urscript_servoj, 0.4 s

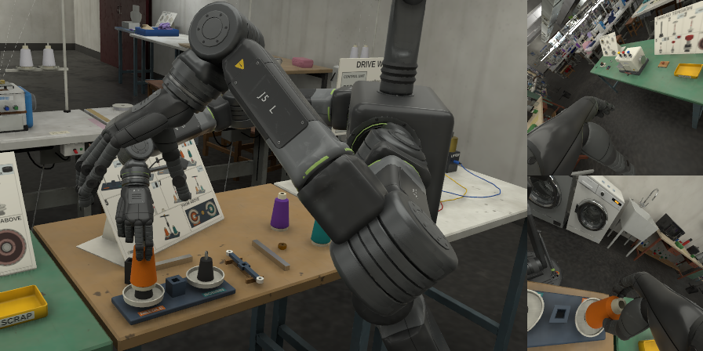R joints 84 16 -102 66 -53 61 106, 478 11 147, -1 -1 -100, -35 94 0, 37, tips 16 20 125, 24 71 126, 6 72 125, -10 43 56, -22 42 51. L joints 115 90 -74 121 84 -100 43, 333 433 452, 0 -1 -100, -96 -29 1, 96, tips 15 12 123, 21 -106 124, 4 -106 125, -13 -107 122, -28 -104 102. Torso joints 377. Base. Camera 93 1070 711, 12 -94 -32, -99 -15 7
servoj([1.4713, 0.2814, -1.7887, 1.1563, -0.9180, 1.0560, 1.8457]) # right
rq_move(158) # right
set_thumb([0.016, 0.020, 0.125]) # right
set_index([0.024, 0.071, 0.126]) # right
set_middle([0.006, 0.072, 0.125]) # right
set_ring([-0.010, 0.043, 0.056]) # right
set_little([-0.022, 0.042, 0.051]) # right
servoj([2.0034, 1.5787, -1.2845, 2.1079, 1.4698, -1.7398, 0.7572]) # left
rq_move(0) # left
set_thumb([0.015, 0.012, 0.123]) # left
set_index([0.021, -0.106, 0.124]) # left
set_middle([0.004, -0.106, 0.125]) # left
set_ring([-0.013, -0.107, 0.122]) # left
set_little([-0.028, -0.104, 0.102]) # left
set_torso([0.377])
set_base([0.000, 0.000, 0.0000])

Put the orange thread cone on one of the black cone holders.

servoj([1.4252, 0.2657, -1.7960, 1.1181, -0.9283, 1.0356, 1.8092]) # right
rq_move(198) # right
set_thumb([0.018, 0.043, 0.120]) # right
set_index([0.022, 0.059, 0.123]) # right
set_middle([0.006, 0.061, 0.122]) # right
set_little([-0.021, 0.041, 0.052]) # right
set_base([0.000, 0.000, 0.0002])
